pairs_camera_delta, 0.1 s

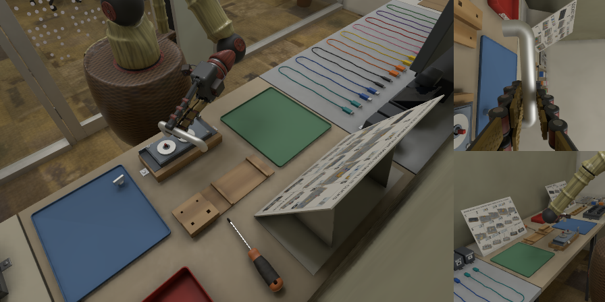R -129 -62 672, -51 80 -31, -16 -44 -88, 18. Base. Camera 1479, -1 -63 -77

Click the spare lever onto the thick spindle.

position x=+18 y=-19 z=+23 rotation rx=-6.0 ry=+1.8 rz=+9.6 grip=-9 | base forward=+0 left=+0 turn_left=+0.0
